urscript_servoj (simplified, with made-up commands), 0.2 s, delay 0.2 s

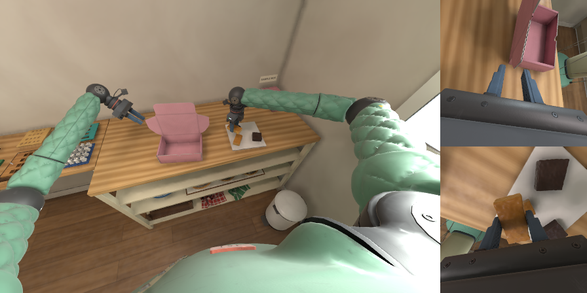R joints 71 52 -83 105 75 -84 14, 754 -272 116, 1 0 -100, 64 -77 1, 44. L joints 52 37 -41 80 97 -95 -66, 866 234 191, -19 -64 -74, -98 18 9, 30. Torso joints 806. Base. Head -15 49. Camera 141 -21 712, 63 -17 -76, -26 -97 0
right: servoj([1.2305, 0.9082, -1.4573, 1.8346, 1.3109, -1.4654, 0.2389])
right: rq_move(154)
left: servoj([0.9008, 0.6471, -0.7208, 1.3953, 1.6887, -1.6493, -1.1604])
left: rq_move(185)
set_torso([0.806])
set_base([0.000, 0.000, 0.0000])
set_head([-0.2605, 0.8552])

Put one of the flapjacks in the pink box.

right: servoj([1.2422, 0.7816, -1.5013, 1.9322, 1.2840, -1.4973, 0.1376])
right: rq_move(158)
set_head([-0.2578, 0.8551])
